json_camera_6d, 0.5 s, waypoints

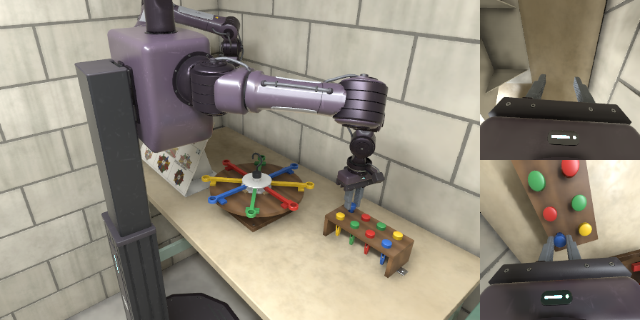R 347 135 1088, 1 88 48, -92 19 -33, 24. L -31 -262 1486, 1 88 47, 84 -27 48, 56. Base. Camera 743, -1 -88 -47
{"right": {"position": [0.347, 0.135, 1.088], "rotation": [0.384, 0.438, -0.813, -0.923, 0.192, -0.333], "gripper": 0.024}, "left": {"position": [-0.031, -0.262, 1.486], "rotation": [-0.550, -0.389, 0.739, 0.835, -0.269, 0.480], "gripper": 0.056}, "base": [0.000, 0.000, 0.000]}

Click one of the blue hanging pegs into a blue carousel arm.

{"right": {"position": [0.332, 0.050, 1.065], "rotation": [0.248, 0.457, -0.854, -0.969, 0.123, -0.216], "gripper": 0.000}, "left": {"position": [-0.032, -0.262, 1.486], "rotation": [-0.548, -0.389, 0.741, 0.837, -0.269, 0.477], "gripper": 0.056}, "base": [0.000, 0.000, 0.000]}
